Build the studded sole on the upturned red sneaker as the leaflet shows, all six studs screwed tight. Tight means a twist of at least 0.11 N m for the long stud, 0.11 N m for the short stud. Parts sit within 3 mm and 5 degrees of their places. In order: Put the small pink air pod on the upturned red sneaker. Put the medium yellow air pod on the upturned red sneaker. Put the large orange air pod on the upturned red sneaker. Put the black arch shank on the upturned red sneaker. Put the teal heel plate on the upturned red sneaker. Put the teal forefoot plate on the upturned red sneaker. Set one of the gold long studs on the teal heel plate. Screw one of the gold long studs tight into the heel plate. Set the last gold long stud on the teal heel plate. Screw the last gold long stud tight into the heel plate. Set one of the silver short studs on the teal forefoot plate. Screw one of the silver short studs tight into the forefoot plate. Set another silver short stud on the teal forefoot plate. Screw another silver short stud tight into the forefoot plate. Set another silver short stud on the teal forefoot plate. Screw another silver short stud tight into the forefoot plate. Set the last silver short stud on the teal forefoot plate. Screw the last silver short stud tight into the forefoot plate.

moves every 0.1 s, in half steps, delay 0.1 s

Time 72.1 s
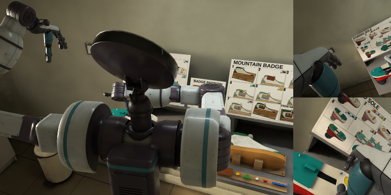C534 R464745579505600502550495587026t524526633i525590635m509554593e559691521 L381633561501600500476501403119t521514652i530370654m506370654e315652471

R613508448495500496500e610502459
R614510447e608498452
R615512444494500497500e609498445
R616510446e606496440
R614512447496500497500e605492434
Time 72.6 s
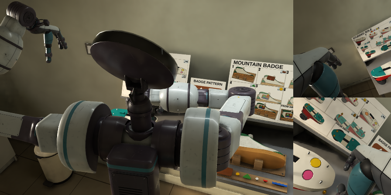C534 R495747565507600500549496587026t524526633i525590635m509554593e589691509 L381633561501600500476501403119t521514652i530370654m506370654e315652471

R614514447496500497500e602490428
R614510447496500497500e600486420
R614510447496500497500e596486413
R614510447e592482406
R614510445496500497500e587480400
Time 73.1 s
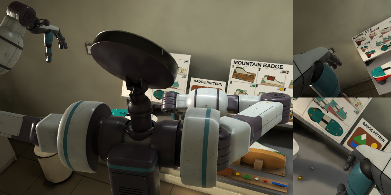C534 R526750550509600499548497587026t524526633i525590635m509554593e617688488 L381633561501600500476500403119t521514652i530370654m506370654e315652471

R614510447e581478394
R613510448498502496500e576474388
R614512445e568472383
R612506446e562468375
R614510445497500499500e555470370
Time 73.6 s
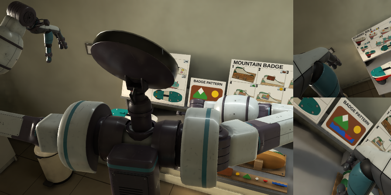C534 R557753536511599497549497587026t524526633i525590635m509554593e639681459 L381633561501600501476501403119t521514652i530370654m506370654e315652471

R614508445e545466369
R614510445497502499500e536466369
R612510446499502498500e527464369
R612508446499502498500
R614508445
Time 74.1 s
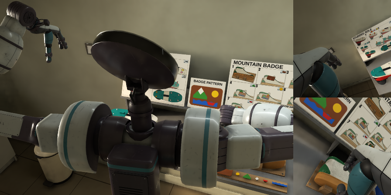C534 R588755521512599496549498587026t524526633i525590635m509554593e650672423 L381633561501600500476501403119t521514652i530370654m506370654e315652471

R614508445499500498500
R614508447499502498500
R614510447499502498500
R612508446499502498500
R613508443
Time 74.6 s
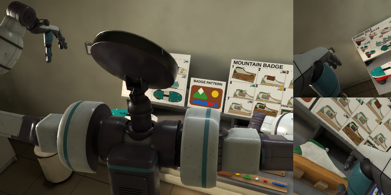C534 R619758506513599494550498586026t524526633i525590635m509554593e651663391 L381633561500600500476500403119t521514652i530370654m506370654e315652471

R614508445500502500500
R614508445499502498500e480474429
R612508446499504498500e480480438
R612508446e480480443
R613512443e481482453
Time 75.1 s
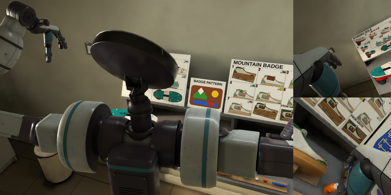C534 R649760491514599493552499585026t524526633i525590635m509554593e646654370 L381633561500600500476501403119t521514652i530370654m506370654e315651471

R614508445499502498500e484484463
R614510445e487486473
R614512449499504498500e492488486
R615516451e496492493
R612526459499500498500e504500507
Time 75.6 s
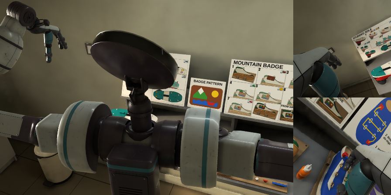C534 R680763476514599491554499584026t524526633i525590635m509554593e642650361 L381633561500600500476500403119t521514652i530370654m506370654e315652471

R613540468498498496500
R607558487497496495500
R599572503497492495500
R589580517496490493500
R579584523495488491500
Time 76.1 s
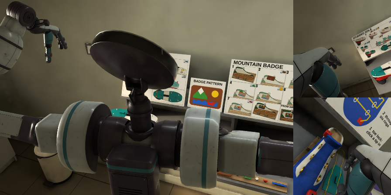C534 R710775470517598490551500586026t524526633i525590635m509554593e646654371 L381633561500600500476500403119t521514652i530370654m506370654e315651471

R555578522495486491500
R535564515496488493500
R520542507499492494500
R510524506500496496500
R505516502498498496500
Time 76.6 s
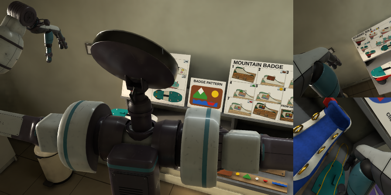C534 R724794474523597489542500591026t524526633i525590635m509554593e650665388 L381633562500600500476500403119t521514652i530370654m506370654e315651471

R502514504499498498500
hold
hold
hold
hold
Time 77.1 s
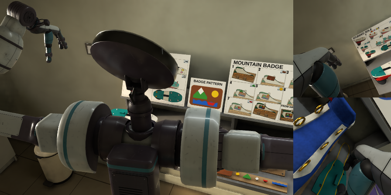C534 R725796475525596489541500591026t524526633i525590635m509554593e650667390 L381633561500600500476500403119t521514652i530370654m506370654e315651471

R500514500
R500530500500502500500
R500536500
R502530499
R502516499499500498500
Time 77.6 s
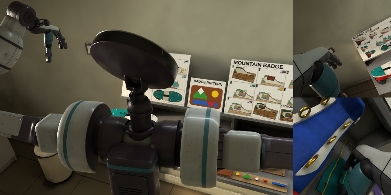C534 R725802475525596489542500591026t524526633i525590635m509554593e650669393 L381633561500600500476500403119t521514652i530370654m506370654e315651471

hold
hold
hold
Rt500502500i500498500
Rt500505500i501495500
